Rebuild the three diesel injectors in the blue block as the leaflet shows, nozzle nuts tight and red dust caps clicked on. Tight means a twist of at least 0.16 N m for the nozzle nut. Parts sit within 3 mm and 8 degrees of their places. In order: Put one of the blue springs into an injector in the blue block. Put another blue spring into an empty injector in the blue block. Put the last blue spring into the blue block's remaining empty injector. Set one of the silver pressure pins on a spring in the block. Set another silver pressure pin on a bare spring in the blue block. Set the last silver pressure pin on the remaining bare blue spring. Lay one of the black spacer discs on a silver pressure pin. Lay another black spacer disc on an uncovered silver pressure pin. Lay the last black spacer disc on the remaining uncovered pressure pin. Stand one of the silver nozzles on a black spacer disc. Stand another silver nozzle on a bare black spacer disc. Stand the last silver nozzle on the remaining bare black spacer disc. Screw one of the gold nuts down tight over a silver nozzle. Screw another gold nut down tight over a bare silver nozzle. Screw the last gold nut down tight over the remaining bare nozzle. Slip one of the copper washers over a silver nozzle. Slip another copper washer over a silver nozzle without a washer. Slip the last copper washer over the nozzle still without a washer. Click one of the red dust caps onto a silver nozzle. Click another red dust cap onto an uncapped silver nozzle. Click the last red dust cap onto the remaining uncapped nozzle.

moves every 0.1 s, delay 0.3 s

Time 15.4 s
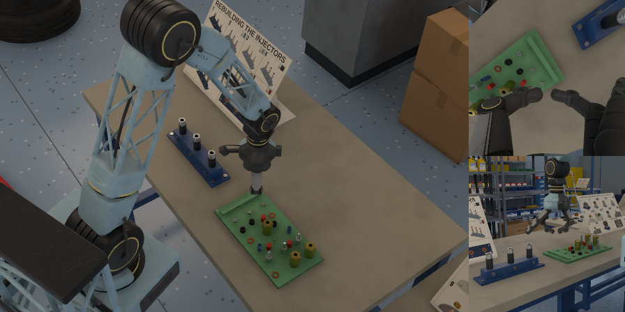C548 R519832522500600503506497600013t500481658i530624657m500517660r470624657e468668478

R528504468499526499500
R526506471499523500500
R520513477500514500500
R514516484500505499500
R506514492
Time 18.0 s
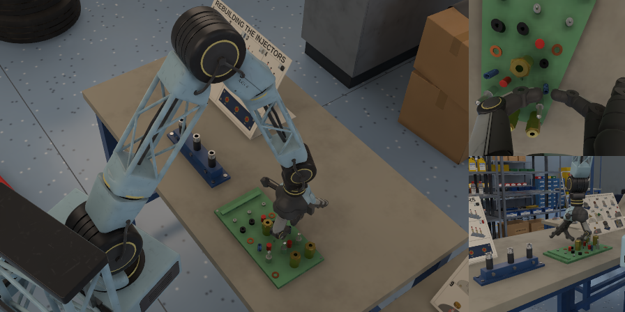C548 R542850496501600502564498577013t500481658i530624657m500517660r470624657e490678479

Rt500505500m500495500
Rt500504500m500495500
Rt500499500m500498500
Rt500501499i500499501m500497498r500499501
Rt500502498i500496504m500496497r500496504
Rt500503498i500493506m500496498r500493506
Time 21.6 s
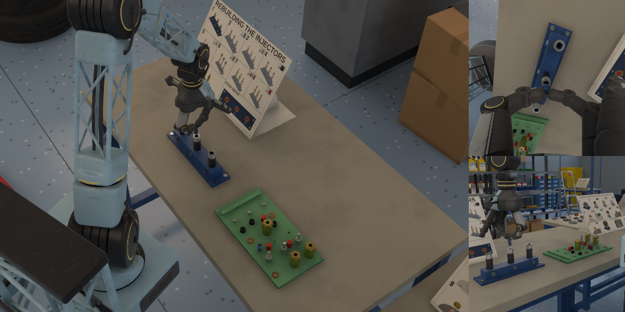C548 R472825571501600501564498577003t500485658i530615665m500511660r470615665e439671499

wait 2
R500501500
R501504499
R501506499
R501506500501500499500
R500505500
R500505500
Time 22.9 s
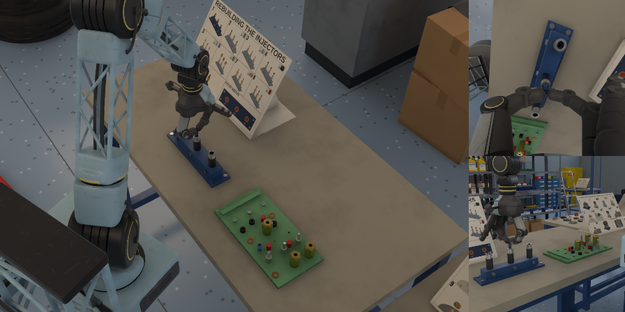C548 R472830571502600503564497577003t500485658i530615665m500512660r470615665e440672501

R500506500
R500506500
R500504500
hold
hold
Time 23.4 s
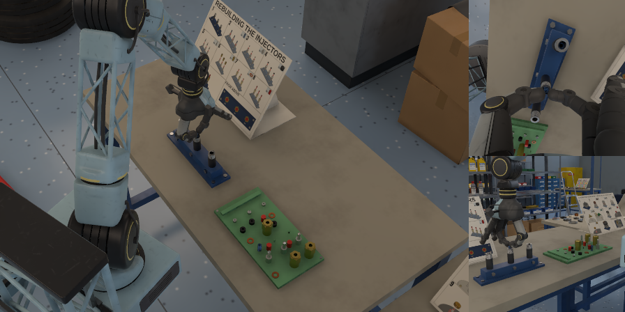C548 R472833571502600503564497577003t500485658i530615665m500512660r470615665e440673504

Ri500499501r500499501
R500500500500499500500t500501499m500498499
Rt500499500i500501500m500501500r500501500
R500500500500498500500
Rt500499500
R500499500500498500500t500496500i500504497m500504500r500504497
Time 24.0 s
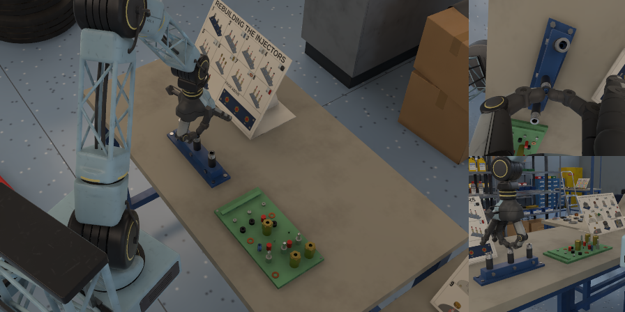C548 R472834571502600503563497577003t500485658i530614666m500512660r470614666e441674504

R501497499i500507495m500505500r500507495
R503489495500497500500
R505482489500493500500t500499500i500506494r500506494
R512485475500485501500i500505496r500505496e506488478
R520495463499478501500e514489476
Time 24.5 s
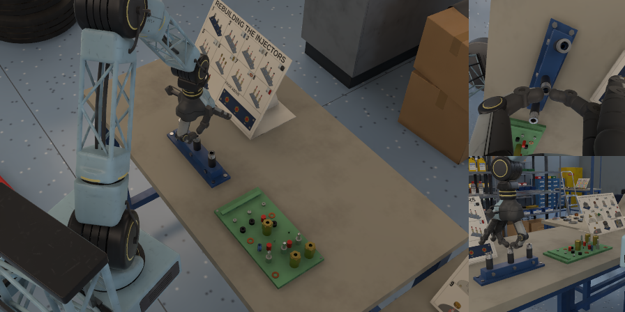C548 R472833571502600503561497579010t500482658i530618663m500515660r470618663e441674504

R525503455499474500500
R525504454500473500500
R523503454500473500500
R523503454499473500500i500501499
R524503455499473500500
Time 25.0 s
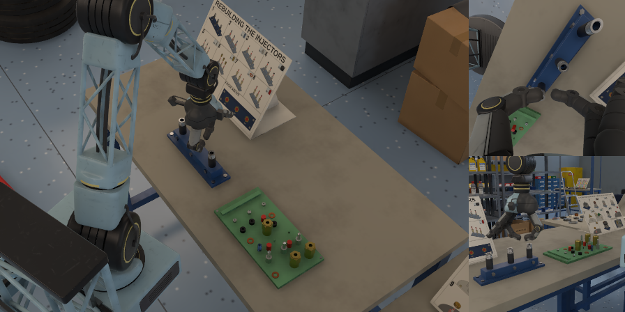C548 R480829557501600503535497594013t500481658i530625657m500517661r470625657e446668492

R524503455499473501500r500500499
R524503456500473501500
R523503456500474500500r500501499
R522504456499474500500
R522503457499474500500
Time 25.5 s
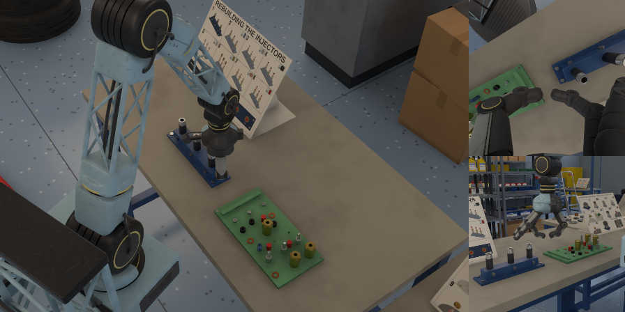C548 R493830533500600503485497599013t500481658i530624658m500517661r470624658e456665479

R523503458500474500500
R523503457500475499500
R522503457500474499500
R522503457499474500500
R522505458499475500500
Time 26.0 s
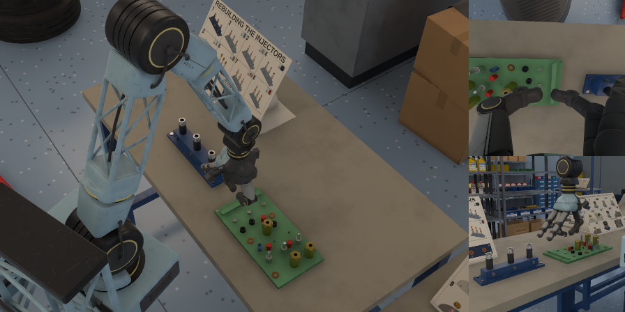C548 R505832510498600502440497580013t500481658i530624658m500517661r470625657e464663467

R521507460500477500500
R516510468500483500500
R512515477499492499500
R506516488499498499500
R502511496
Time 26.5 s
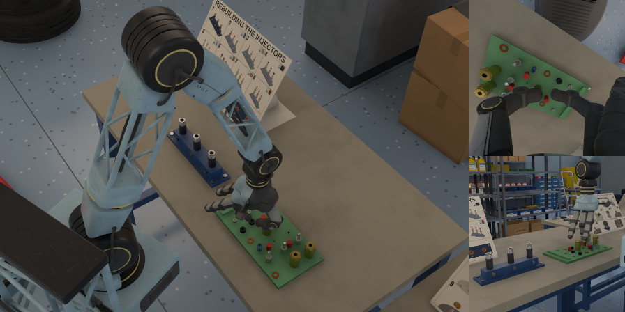C548 R516835488498600502411497545013t500481658i530624658m500517661r470625657e472664456

R500505499
R500501500
hold
hold
R500500500
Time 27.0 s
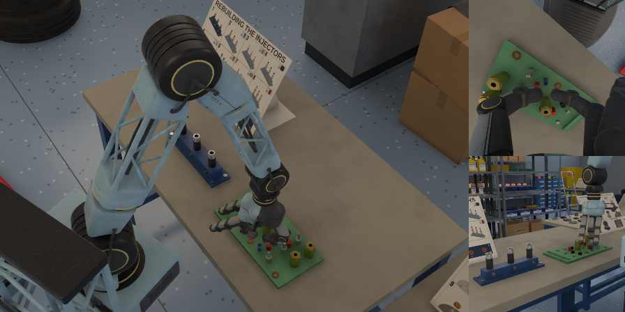C548 R520841481498600501408498538013t500481658i530623658m500517661r470625657e479667455

hold
hold
R500501500
R500507500
R500514500
R500517500
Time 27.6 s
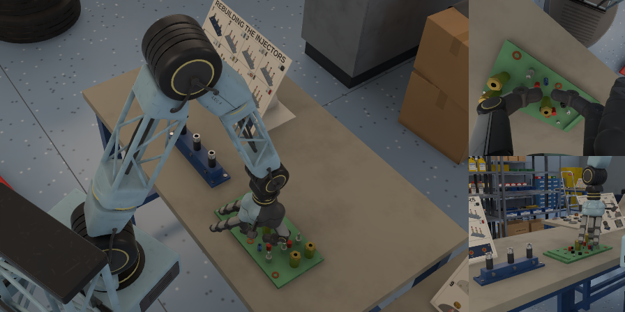C548 R520841481498600501408498539013t500481658i530623658m500517661r470625657e479667455

R500516500
R500512500
R500508500
R500504500
R500502500
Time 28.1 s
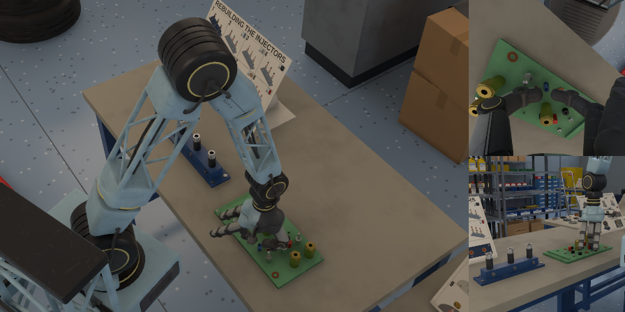C548 R520848481498600501408498539013t500481658i530623658m500517661r470625657e486670458

R500501500
hold
hold
hold
hold
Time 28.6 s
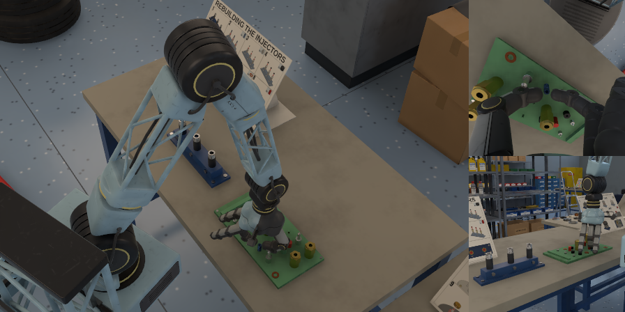C548 R520850481498600501408498539013t500481658i530623658m500517661r470625657e488672459

Rt500504500m500496500
Rt500505500m500494500
Rt500505500
Rt500504500m500494500
Rt500499500m500499499
Rt500500498i500499500m500496497r500497502
Rt500501498i500496503m500496497r500493506
Rt500503498i500495504m500496498r500493506
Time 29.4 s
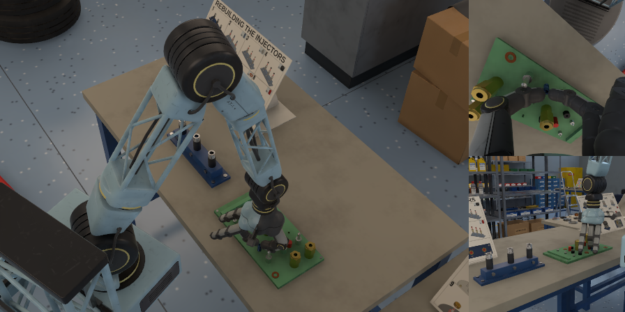C548 R520849481498600501408498539004t500485658i530623658m500512661r470625657e488672459

Ri500497502r500492506
Ri500499501r500492506
Rr500492506
Ri500502498r500492505
hold
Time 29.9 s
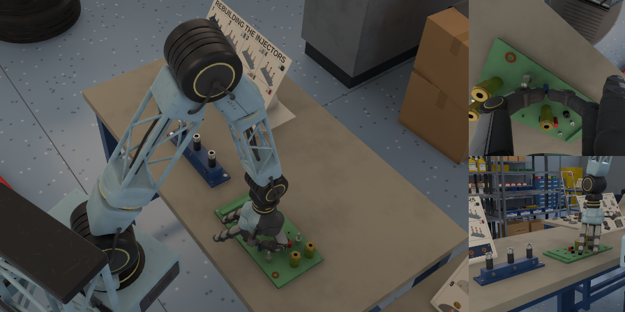C548 R520849481498600501408498539003t500484658i530614666m500511660r470617663e488672459

R499493502500499500500
R498481505i500496503r500498501
R491474517500498500500i500494504e470486502
R482476536500496500500e469488512
R476482551500494500500
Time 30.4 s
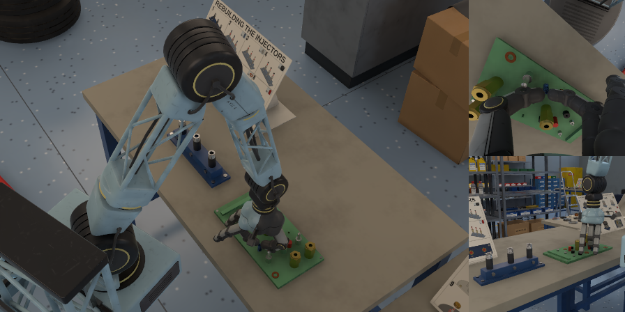C548 R520849482498600501408498538003t500484658i530614666m500511660r470606670e487671459

R474484555500493500500
R473484554500493500500i500498501
R473483555500494500500
R473483555501494500500
R473484554501494500500
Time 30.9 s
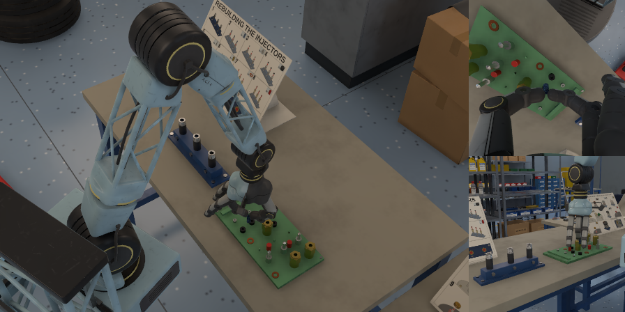C548 R511837501499600501405498531003t500484658i530608670m500511660r470605671e472665464

R474484554501493500500
R474484555500493500500
R475485553500494500500
R476486549501495500500
R480491540501496500500
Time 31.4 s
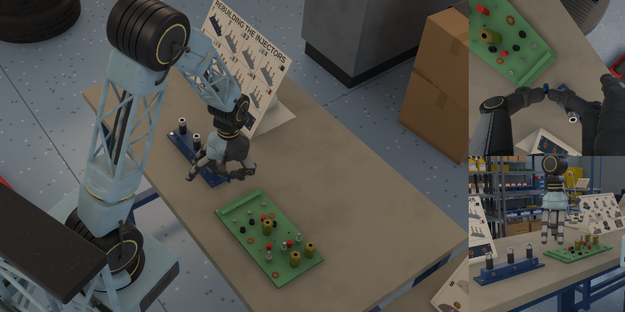C548 R496828529500600501402500520003t500484658i530606671m500511660r470605671e463664472

R486500528
R493507516
R498508506501500501500
R500505501
hold
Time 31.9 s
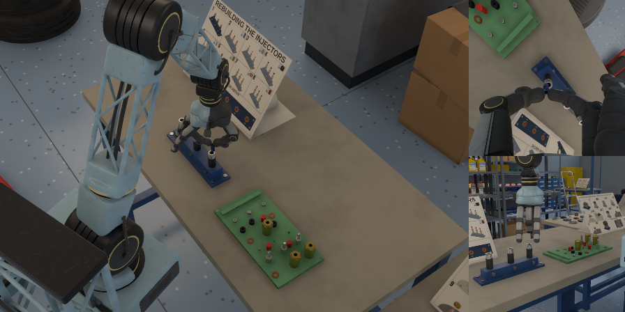C548 R485823552500600500401500512003t500484658i530606671m500511660r470605671e461666481

R500501500
hold
hold
hold
R500501500
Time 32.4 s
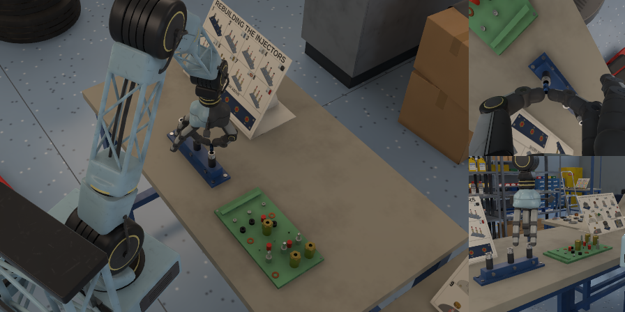C548 R484826554499600501401499512003t500484658i530606671m500511660r470605671e462668483

R500503500501500500500
R500505499502500500500
R500506499
R500506500501500500500
R500506501
R500506500
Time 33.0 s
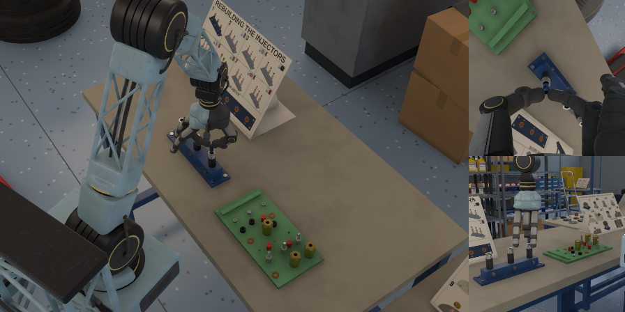C548 R484827554499600503401499512003t500484658i530606671m500511660r470605671e463668483

R500505500
R500505500
R500506500
R500506499
R500506500
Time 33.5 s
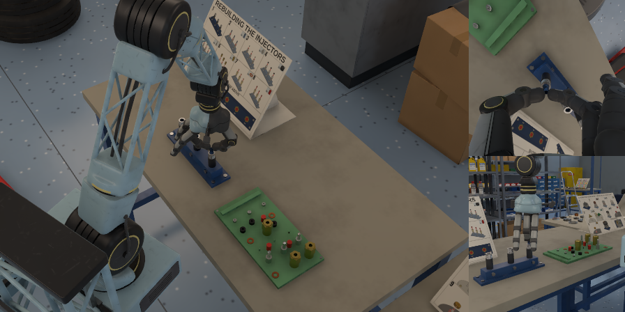C548 R484830554499600503401499512003t500484658i530606671m500511660r470605671e464669485

R500505500m500497499
R500503500
R500501500
hold
hold
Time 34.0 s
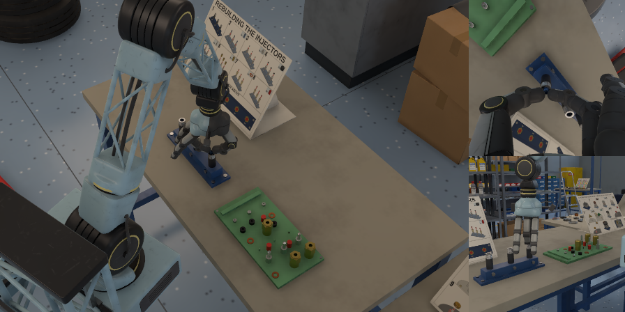C548 R484833554499600503401499512003t500484658i530606671m500511660r470605671e465670487

R500500500500499500500t500502499m500498499
Rt500501500m500499500
R500500500500498500500t500499500m500501500
R500500500500498500500
R500500500500498500500t500498500m500502500
